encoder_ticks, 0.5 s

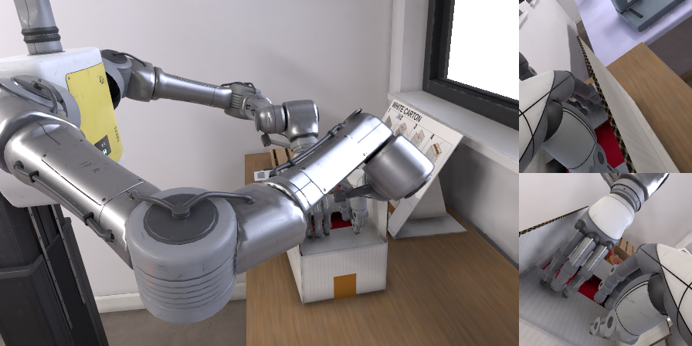R joints 54 56 -49 96 116 -61 -55, 628 -159 969, 0 26 -97, -4 97 26, 21, tips 15 30 136, 25 67 135, 7 66 135, -11 67 131. L joints 63 33 -66 110 73 -58 -4, 550 -71 932, 0 0 -100, -3 100 0, 102, tips 9 7 134, 25 -112 135, 7 -112 135, -12 -113 132. Torso joints 751. Base. Camera 429 -822 1365, 3 92 -38, 99 -7 -9
2667,2687,1494,3144,3373,1350,1417,21,15,30,136,25,67,135,7,66,135,-11,67,131,2765,2425,1298,3294,2882,1383,1998,102,9,7,134,25,-112,135,7,-112,135,-12,-113,132,751,0,0,2048

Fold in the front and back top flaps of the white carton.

2759,2648,1502,3060,3396,1291,1444,16,16,34,135,25,67,135,6,66,135,-11,67,131,2762,2425,1298,3291,2883,1386,1995,103,9,5,134,25,-112,135,6,-114,135,-12,-113,131,750,0,0,2048
